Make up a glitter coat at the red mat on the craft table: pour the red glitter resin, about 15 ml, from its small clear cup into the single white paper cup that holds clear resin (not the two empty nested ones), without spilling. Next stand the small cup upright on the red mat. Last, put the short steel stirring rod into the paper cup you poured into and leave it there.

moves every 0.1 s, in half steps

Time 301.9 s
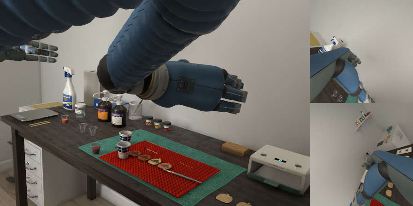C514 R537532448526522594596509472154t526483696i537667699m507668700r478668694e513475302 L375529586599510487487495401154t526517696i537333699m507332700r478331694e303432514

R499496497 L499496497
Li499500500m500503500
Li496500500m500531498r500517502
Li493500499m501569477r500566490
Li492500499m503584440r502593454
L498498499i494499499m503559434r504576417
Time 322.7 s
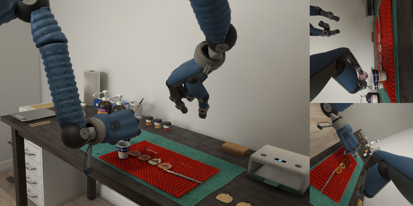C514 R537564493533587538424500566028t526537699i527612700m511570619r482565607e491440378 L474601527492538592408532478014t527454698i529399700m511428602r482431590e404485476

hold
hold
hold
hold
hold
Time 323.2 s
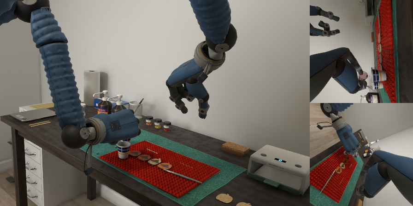C514 R537564493533587538424500566028t526537699i527612700m511570619r482565607e491440378 L474601527492538592408532478014t527454698i529399700m511428602r482431590e404485476

hold
hold
hold
hold
hold
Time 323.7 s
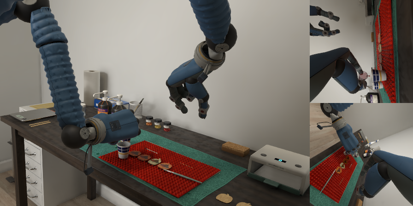C514 R537564493533587538424500566028t526537699i527612700m511570619r482565607e491440378 L474601527492538592408532478014t527454698i529399700m511428602r482431590e404485476

L497496501498500499500
L496496503495500497500e492506523
L495496504487500495500e478500547
L492494509475500491500e454496591
L491492516464500487500e427494626
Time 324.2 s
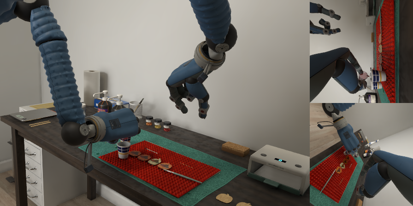C514 R537564493533586538424500565028t526537699i527612700m511570619r482565607e491440378 L474601527493544590408533477014t527454698i529399700m511428602r482431590e401484482

L491490520457500483500e414486633
L490490522453502481500
L490492522452502480500e418468594
L491492520450502479500e418462580
L489494519449500481500
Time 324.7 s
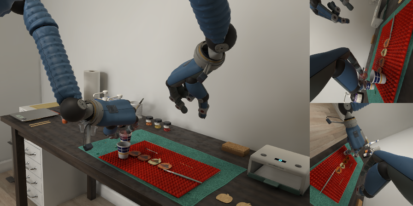C514 R536564493533586538424500565028t526537699i527612700m511570619r482565607e491440378 L473601529499567575412534468014t527454698i529399700m511428602r482431590e385477504

L489496519451500482500
L489494519451500482500
L489496519451500482500
L489496519451500482500
L489496519452500480500
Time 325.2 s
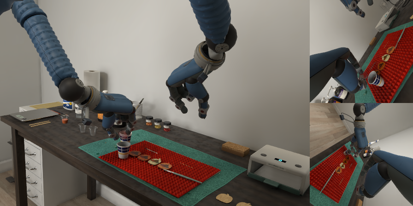C514 R536564493533586538424500565028t526537699i527612700m511570619r482565607e491440378 L472603532509589545416531455014t527454698i529399700m511428602r482431590e367473518

L490496517452500480500e401530575
L490498517452500480500e400538572
L487498515453498478500
L482498511455494477500
L475500504457486474500
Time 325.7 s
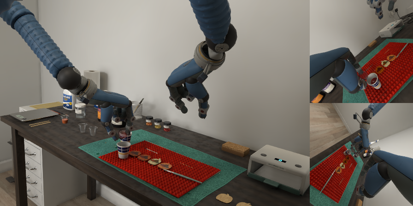C514 R536564493533586538424500565028t526537699i527612700m511570619r482565607e491440378 L472603533520597515420525445014t527454698i529399700m511428602r482431590e348478532

L468500496460480473500
L463504493462476474500
R496498500 L462504490464474475500
R492502507 L462504490464474475500e422584537
R485512519 L463506488462474474500e422586532
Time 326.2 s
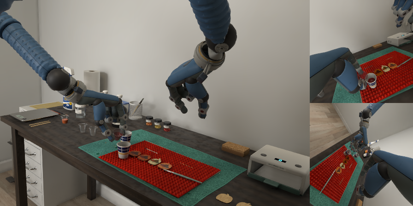C514 R536564493533586538424500565028t526537699i527612700m511570619r482565607e491440378 L466603531536593494435521427014t527454698i529399700m511428602r482431590e331490541

R471526539 L463506488463474472500e423590528
R458542559499502502500 L463512488465474473500e431588521
R446554573 L465520489464474475500e434596516
R438562582502502501500e507562573 L467534489464474475500e440600512
R435566587e509568574 L470546488464476475500e446606506
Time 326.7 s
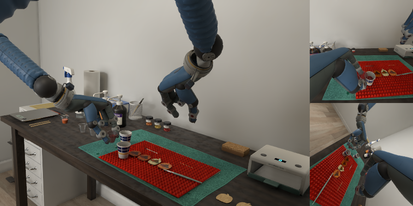C514 R530571502532587537425500566028t526537699i527612700m511570619r482565607e490446387 L461605528552583482451513414014t527454698i529399700m511428602r482431590e315507545

R433566591504500500500r500500499 L473552487467476477500e453604501
R433568591 L479552488474482481500
R433570591505500503500 L484550491482486488500
R432570593 L492544493
R433572591 L497540498
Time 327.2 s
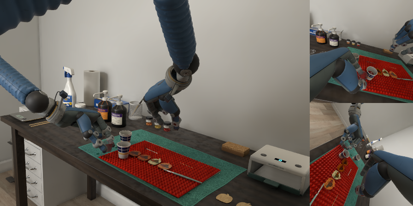C514 R516587523531587537425499566028t526537699i527612700m511570619r482565606e489457402 L458615526566571475464500407014t527454698i529399700m511428602r482431590e308523545

R436576586e490596575 L499532497
R438580578504500500500e493600570 L499522497
R446580568e495602562 L499512497
R452576558e493594553
R464562544e492584546 L499500497500500500500
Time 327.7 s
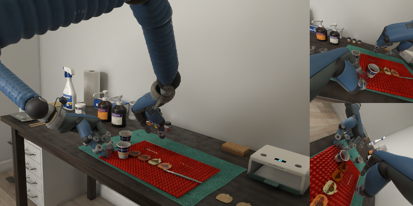C514 R504603539531588537425498567028t526537699i527612700m511570619r482565606e486473416 L457620526566571475465500406014t527453697i529400700m511428602r482431590e308527545

R475544528e496566532 Lt500496499i500505499
R486522513e499544518 Lt500502500i500498500m500500501r500500501
R494508503e500532512 Lt500504501i500496501
Re502524508 Lt500504500i500495500
Lt500505500i499495500
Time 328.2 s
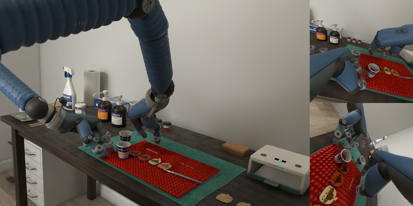C514 R501609543531587538425498567028t526537699i527612700m511570620r482565606e486479419 L457620526566570475465500406015t527455698i529398700m511428602r482431591e308527545

Lt500508500i499491500m500500503r500502504
R500496496502500501500 Li498491500m500499506r500502508
Lm500501509r500502509
R500496496 Li499497500m499500510r500501509
Lt500501500m499498506r500502507
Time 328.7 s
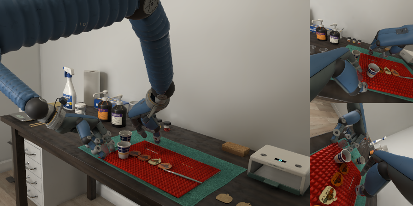C514 R501609544531587539425497566028t526537699i527612700m511570620r482565606e487479418 L457620526566570475465500406028t527462698i527387700m511429612r482434601e308527545

Lm500500504
Lm500500503r500501502
Lr500500501
Lm500500503
Lm500501502
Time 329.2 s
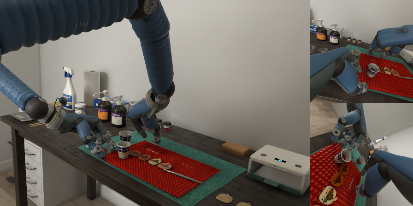C514 R501609544531587539425497566028t526537699i527612700m511570620r482565606e487479418 L457620526566570475465500406029t527463697i527387700m511429617r482436606e308527545

Lm500501502
hold
Ri500500499
R500498496
R501498494 L502496497
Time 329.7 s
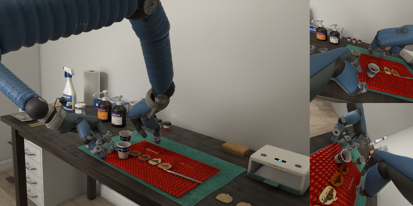C514 R501609544531587539425497566028t526537699i527611699m511570620r482565606e487479418 L457620526566570475465500406028t527463697i527387700m511430619r482436606e308527545

Ri500501500
R501498494
L500496496
hold
hold
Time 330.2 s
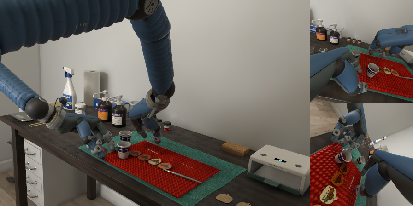C514 R501609543531587539425497566028t526537699i528612699m511570620r482565606e487479418 L458620526566570475465500407028t527463697i527387700m511430619r482436606e308527545

L493488501
L484476505
L469458510
R500496496 L459446516499502497500t499498501i500503500
L459436525496508491500t500498500r500500499
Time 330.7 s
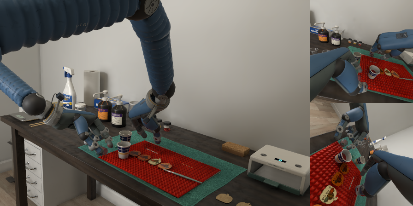C514 R501609543531587539425497566028t526537699i528612699m511570620r482565606e487479418 L454616527567570475465500406028t527462698i527387700m511430619r482436606e304523545

L463436534490512485500i500503500r500500501e417484497
L472436542487518479500t500498500i500502500r500500501e405498493
L478440547483522472500t500496499i500505499m500500497r500499497
L482438549483524470500t500497500i501505500m500500501r500499500
L482440552482524467500t500497500r500500501
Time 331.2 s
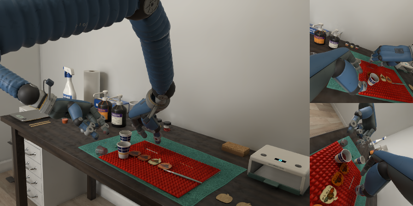C514 R501609543531587539425497566028t526537699i528612699m511570620r482565606e487479418 L449603535572558461454498411021t527458697i528393700m511430617r482435605e285522544

L482440549482522467500i500503501
L483446548483520470500t500497500i500505500
L484448546483520470500i500506500
L484448546483518470500t500497501i501506500
L485454542483516472500t499497500
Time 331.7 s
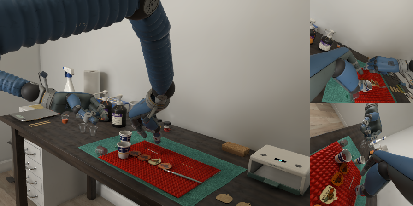C514 R501609543531587539425497566028t526537699i528612699m511570620r482565606e487479418 L446591543573537443439498421014t527454698i529400700m511430620r482435607e274535539

L487462536488512477500t499496500
L492472523491506483500t500495500
Lt500498500i500503499m500500499r500500499
Lt501495499i501506498m500501495r500500495
L499496497t500499500i500499500m499500500r500501500
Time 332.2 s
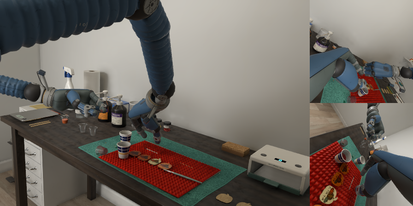C514 R501609543531587539425497566028t526537699i528612699m511570620r482565606e487479418 L444586548573526437434500425007t526450698i529404700m511430619r482435606e273545536

Lt500499500i499497501r500500502
hold
Lm500500501
hold
hold
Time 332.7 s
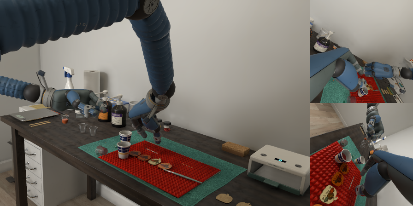C514 R501609543531587539425497566028t526537699i528612699m511570620r482565606e487479418 L444586548573526437435500424006t527448698i529402700m510430620r482435607e272545536

hold
hold
hold
hold
hold
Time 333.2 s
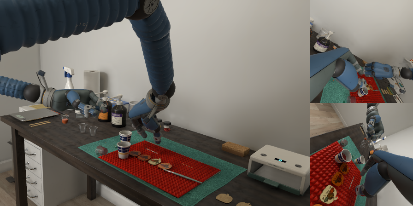C514 R501609543531587539425497566028t526537699i528612699m511570620r482565606e487479418 L444586548573526437435500424006t527448698i529402700m510430620r482435607e272545536

hold
hold
hold
hold
hold
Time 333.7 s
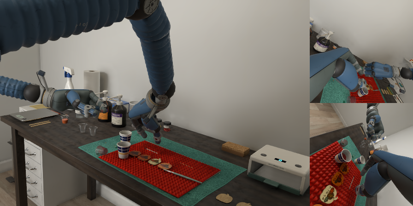C514 R501609543531587539425497566028t526537699i528612699m511570620r482565606e487479418 L444586548573526437435500424006t527448698i529402700m510430620r482435607e272545536

hold
hold
hold
hold
hold
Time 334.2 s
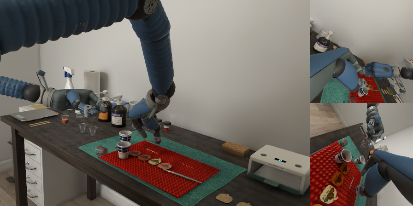C514 R501609543531587539425497566028t526537699i528612699m511570620r482565606e487479418 L445586548573526437435500424006t527448698i529402700m510430620r482435607e272545536

hold
hold
hold
hold
hold
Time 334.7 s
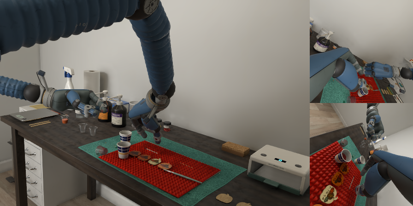C514 R501609543531587539425497566028t526537699i528612699m511570620r482565606e487479418 L445586548573526437435500424006t527448698i529402700m510430620r482435607e272545536

hold
hold
hold
hold
hold
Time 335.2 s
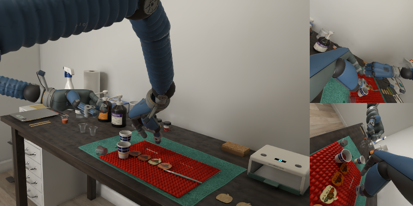C514 R501609543531587539425497566028t526537699i528612699m511570620r482565606e487479418 L444586548573526437435500424006t527448698i529402700m510430620r482435607e272545536

hold
hold
hold
hold
hold
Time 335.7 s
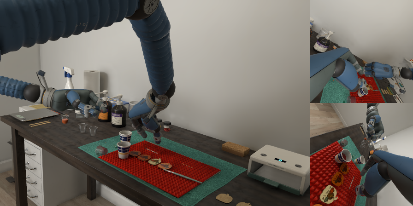C514 R501609543531587539425497566028t526537699i528612699m511570620r482565606e487479418 L444586548573526437435500424006t527448698i529402700m510430620r482435607e272545536

hold
hold
hold
hold
hold
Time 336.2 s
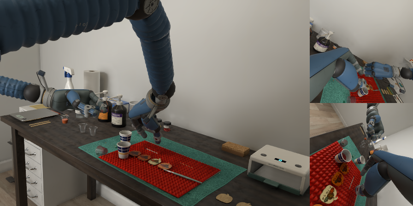C514 R501609543531587539425497566028t526537699i528612699m511570620r482565606e487479418 L444586548573526437435500424006t527448698i529402700m510430620r482435607e272545536

hold
hold
hold
hold
hold
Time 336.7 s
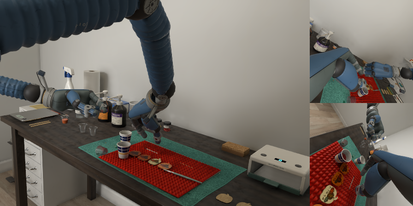C514 R501609543531587539425497566028t526537699i528612699m511570620r482565606e487479418 L444586548573526437435500424006t527448698i529402700m510430620r482435607e272545536

hold
hold
hold
hold
hold
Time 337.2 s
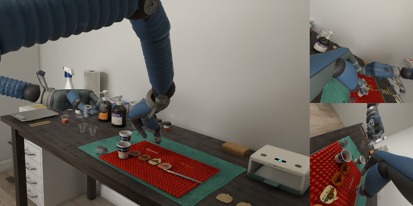C514 R501609543531587539425497566028t526537699i528612699m511570620r482565606e487479418 L444586548573526437435500424006t527448698i529402700m510430620r482435607e272545536

hold
hold
hold
hold
hold
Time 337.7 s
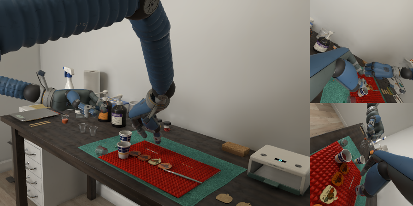C514 R501609543531587539425497566028t526537699i528612699m511570620r482565606e487479418 L444586548573526437435500424006t527448698i529402700m510430620r482435607e272545536

hold
hold
hold
hold
hold
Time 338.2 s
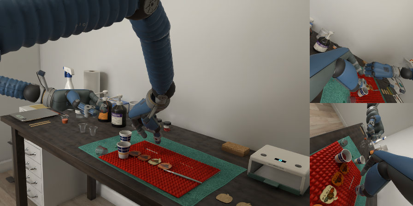C514 R501609543531587539425497566028t526537699i528612699m511570620r482565606e487479418 L444586548573526437435500424006t527448698i529402700m510430620r482435607e272545536

hold
hold
hold
hold
hold
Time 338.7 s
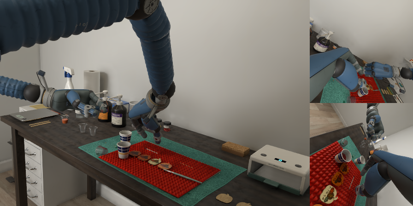C514 R501609543531587539425497566028t526537699i528612699m511570620r482565606e487479418 L444586548573526437435500424006t527448698i529402700m510430620r482435607e272545536

hold
hold
hold
hold
hold
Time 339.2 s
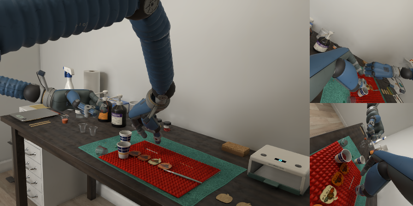C514 R501609543531587539425497566028t526537699i528612699m511570620r482565606e487479418 L444586548573526437435500424006t527448698i529402700m510430620r482435607e272545536

hold
hold
hold
hold
hold
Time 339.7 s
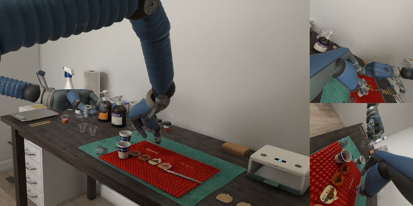C514 R501609543531587539425497566028t526537699i528612699m511570620r482565606e487479418 L444586548573526437435500424006t527448698i529402700m510430620r482435607e272545536

hold
hold
hold
hold
hold
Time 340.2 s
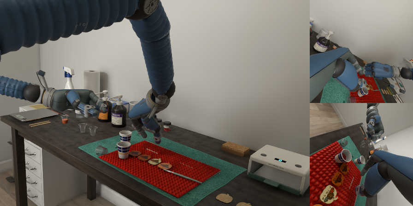C514 R501609543531587539425497566028t526537699i528612699m511570620r482565606e487479418 L444586548573526437435500424006t527448698i529402700m510430620r482435607e272545536

hold
hold
hold
hold
hold
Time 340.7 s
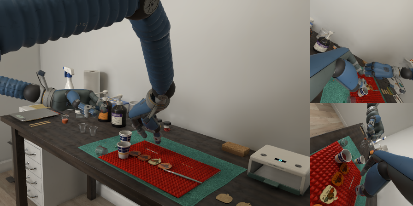C514 R501609543531587539425497566028t526537699i528612699m511570620r482565606e487479418 L444586548573526437435500424006t527448698i529402700m510430620r482435607e272545536

hold
hold
hold
hold
hold
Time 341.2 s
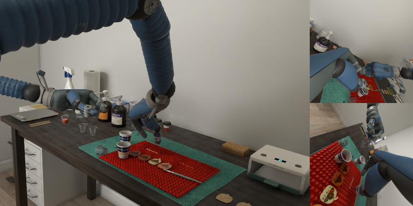C514 R501609543531587539425497566028t526537699i528612699m511570620r482565606e487479418 L444586548573526437435500424006t527448698i529402700m510430620r482435607e272545536

hold
hold
hold
hold
hold
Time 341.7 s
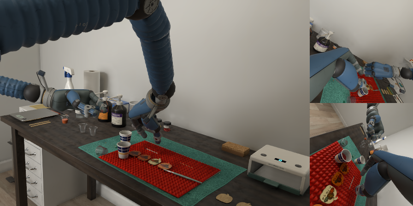C514 R501609543531587539425497566028t526537699i528612699m511570620r482565606e487479418 L444586548573526437435500424006t527448698i529402700m510430620r482435607e272545536

R505494496 L499504493504500505500t500508500i499492499
R510490494 L499512490509498509500t500517500i498484499
R518482492 L497526485514498517500t500519500i498481500
R525476491 L497536480517496523500t500513500
R531470490 L496544479519494527500i499494500
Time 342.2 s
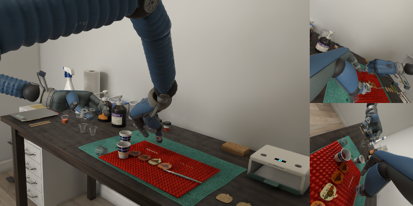C514 R504608543531587539425497566028t526537699i528612699m511570620r482565606e487478417 L444590547572534440436500423035t526467698i527383700m510430620r482435607e273540538

R538466489 L494546478521494528500
R544464488 L493546480521494528500
R549458486 L494546478523496529500
R556454486 L498550476525496530500e576392529
R563448482 L500554472524496532500
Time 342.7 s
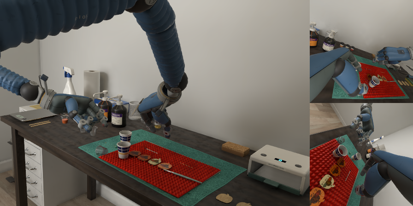C514 R512601541530587539425496566028t526537699i528612699m511570620r482565606e487475416 L443601543567554449440500420037t526469698i527381700m510430620r482435607e279521543

R567444483 L504558468522496531500
R563448482 L506552469519498527500
R556454486 L506540476514500519500
R544464488 L505526482510500515500
R531472490
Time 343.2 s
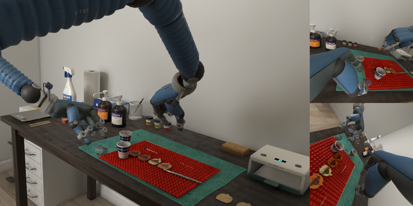C514 R524591538530587539425496566028t526537699i528612699m511570620r482565606e487473414 L443612539560569459443500418037t526469698i527381700m510430620r482435607e292508545

R517480494
R510488494
hold
hold
hold
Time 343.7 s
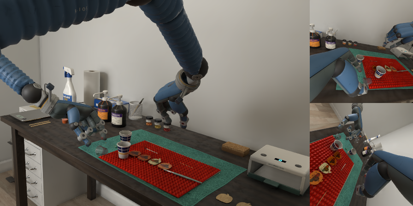C514 R527589538531587539425497566028t526537699i528612699m511570620r482565606e487472414 L444613538558571459442500418037t526469698i527381700m510430620r482435607e295506545

hold
hold
hold
hold
hold
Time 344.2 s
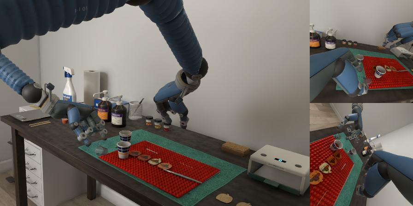C514 R527589538531587539425497566028t526537699i528612699m511570620r482565606e487472414 L444613538558571459442500418037t526469698i527381700m510430620r482435607e295506545

L506504494t500497500i500502500
L513512489t500496500m500500499r500500499
L522524480t500493499i500505499m500500495r500500496
R500498496 L530532475t500498500i500501500m500499500r500501500
L530536475t500501500m500500502r500500501
